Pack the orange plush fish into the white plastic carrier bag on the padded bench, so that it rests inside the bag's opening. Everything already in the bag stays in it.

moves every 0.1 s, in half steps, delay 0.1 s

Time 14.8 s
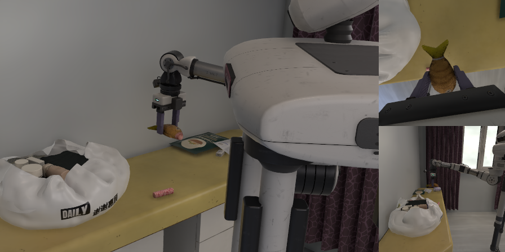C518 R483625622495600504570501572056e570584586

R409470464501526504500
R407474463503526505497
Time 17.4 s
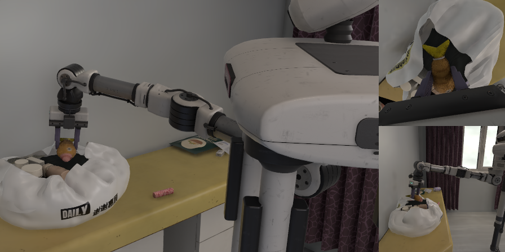C518 R409634592487598512596510527042e501589552

R500536500500500498500
R500526500500500500528
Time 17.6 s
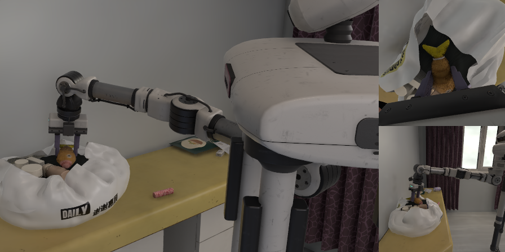C518 R409639592487598513596509527042e501592553

R500518500500500500500
R502510502
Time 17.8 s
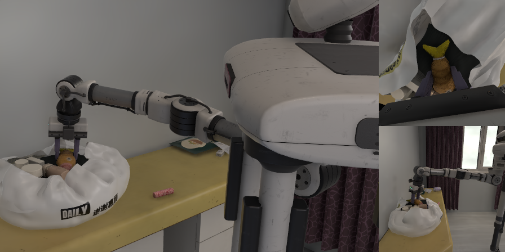C518 R409642592487598513596509527042e501593554

R500504500
hold
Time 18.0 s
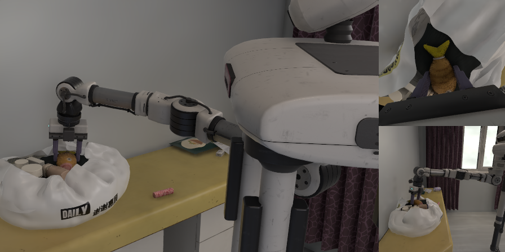C518 R409642592488598513596509527062e501594554

hold
hold
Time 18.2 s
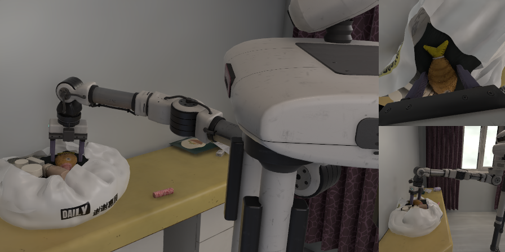C518 R409642592488598513596509527070e501594554

hold
hold
R500482500
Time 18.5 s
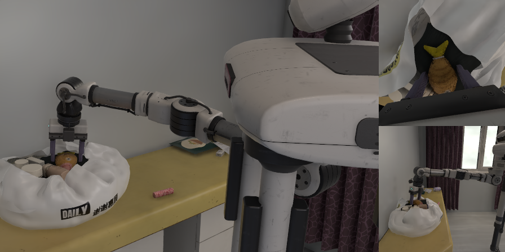C518 R409642592487598513596509527070e501594554

R502464498500500500508
R503444495
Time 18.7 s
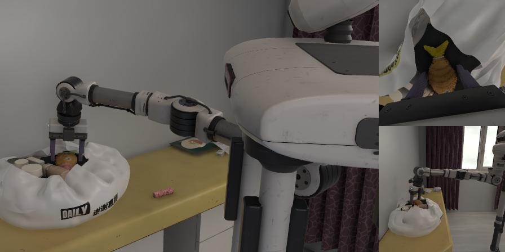C518 R409641592487598513596509527070e501593553

R505432495
R509420494
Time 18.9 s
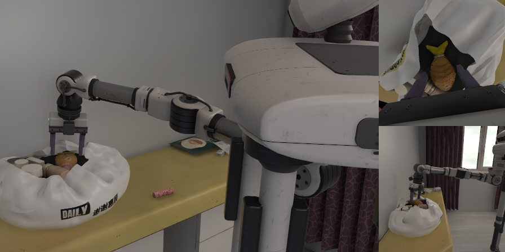C518 R410635591487598513596509527077e501590553

R514416491500500500531
R521422486
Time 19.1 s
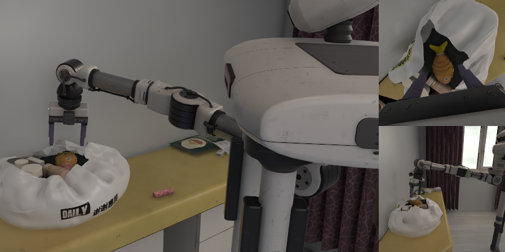C518 R411627590487598513596509527078e501586551

R528434483
R532448482
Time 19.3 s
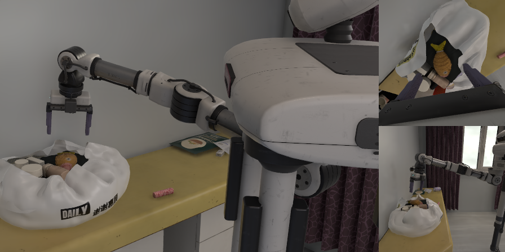C518 R413618589487598513596509527107e503582552

R533460480
R530472482
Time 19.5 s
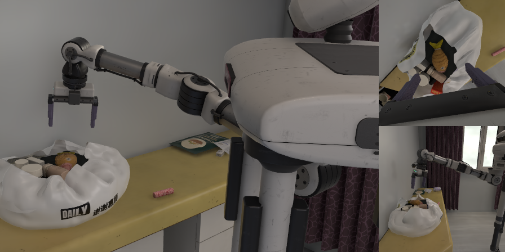C518 R416612587487598513596509527109e508578556

R525482487
R516492491
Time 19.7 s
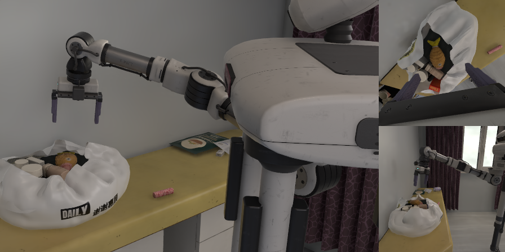C518 R420609585487598513596509527109e512575559

hold
hold
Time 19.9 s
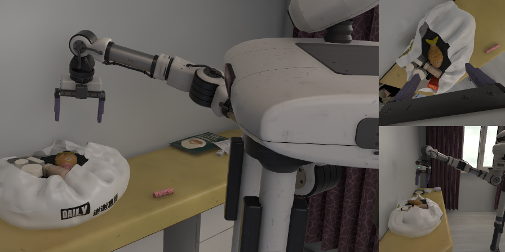C518 R422608584487598513596509527109e515574561

hold
hold
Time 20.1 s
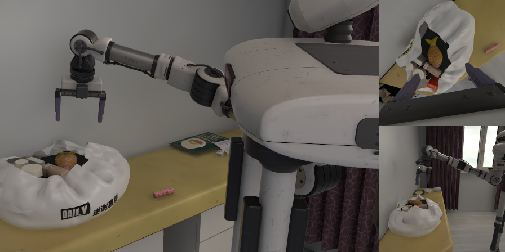C518 R422607584487598513596509527109e515574561

hold
hold
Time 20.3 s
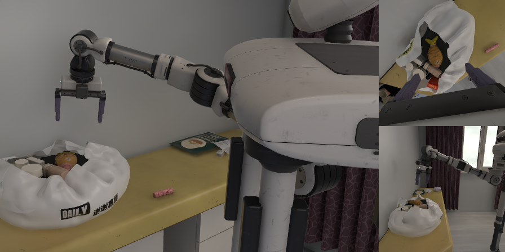C518 R422607584487598513596509527109e515574561

hold
hold
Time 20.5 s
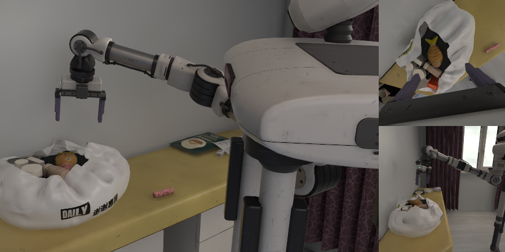C518 R422608584488598513596509527109e515574561

hold
hold
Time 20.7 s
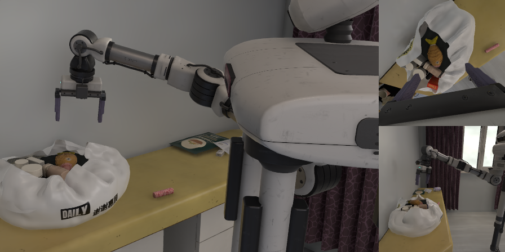C518 R422608584488598513596509527109e515574561

done
